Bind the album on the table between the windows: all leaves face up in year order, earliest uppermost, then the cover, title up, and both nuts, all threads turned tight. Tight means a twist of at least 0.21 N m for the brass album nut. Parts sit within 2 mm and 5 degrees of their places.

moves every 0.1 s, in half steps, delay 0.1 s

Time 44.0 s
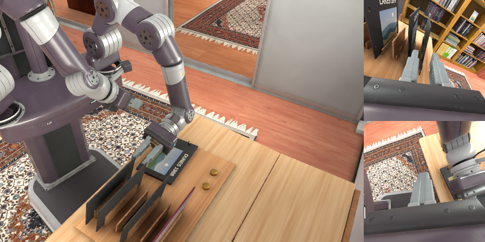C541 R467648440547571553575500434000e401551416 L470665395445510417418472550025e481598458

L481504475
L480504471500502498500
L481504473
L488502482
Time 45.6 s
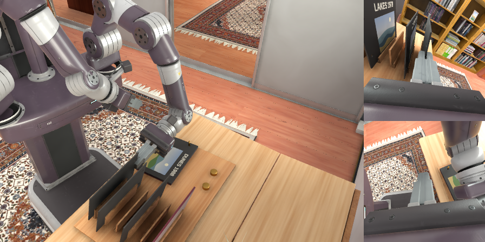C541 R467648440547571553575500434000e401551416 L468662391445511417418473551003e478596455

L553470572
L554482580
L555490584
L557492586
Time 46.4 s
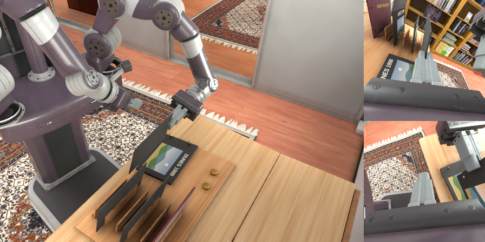C541 R467648440547571553575500434000e401551416 L491654424445511417419472551003e489591478

L523512527515498524500
L511514510518498529500
L506516503520498531500
L506518503520496531500
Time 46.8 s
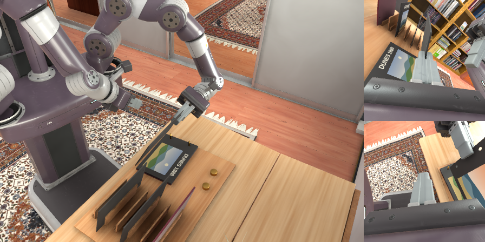C541 R467648440547571553575500434000e401551416 L496656429444509418425452545003e493594483

L506518503522496531500
L506516503522496529500
L506516503520498529500
L506516503520498531500
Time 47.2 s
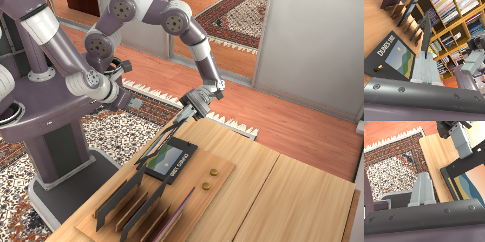C541 R467648440547571553575500434000e401551416 L497660430444509418438430534003e495597483

L506516503520496531500
L506516503520496531500
L506516501520496529500
L506516501520496529500
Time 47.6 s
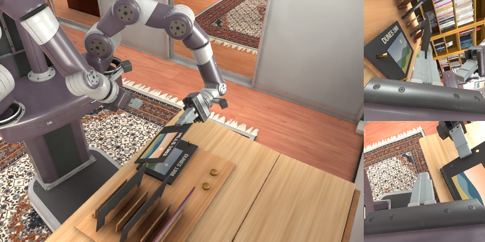C541 R467648440547571553575500434000e401551416 L499663431444508418456413522003e498600483

L506518503520496531500
L506516503520498531500
L506516503520498531500
L506516503520498529500
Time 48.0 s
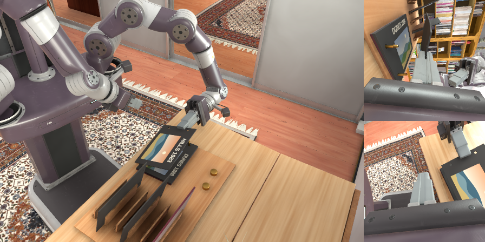C541 R467648440547571553575500434000e401551416 L501666431444507418477403507003e500604483

L504518503521496527500
L504522503519496523500
L502528500516498512500
L500534500512500500500
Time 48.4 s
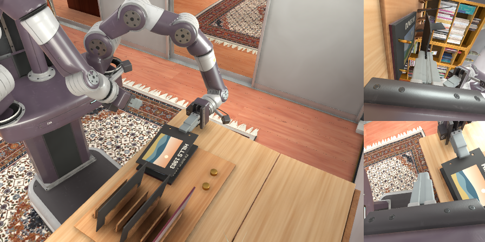C541 R467648440547571553575500434000e401551416 L502670432444508417495400493003e502607484

L498524500
hold
hold
hold
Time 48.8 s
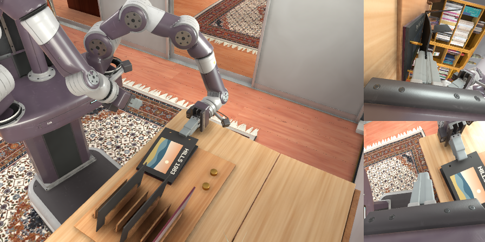C541 R467648440547571553575500434000e401551416 L502674432444512418494401489003e502609483

L498506502502500498500
L497512504504502499500
L497514504509502495500
L498514502513500492500
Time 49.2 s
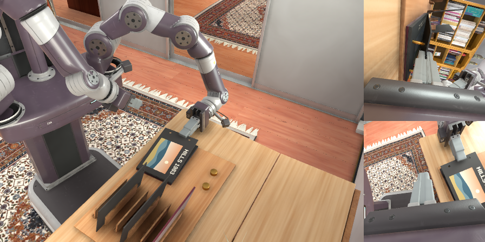C541 R467648440547571553575500434000e401551416 L502676432444514419493401487003e502609483

L498512500515500492500
L498510500513500494500
hold
L498504500
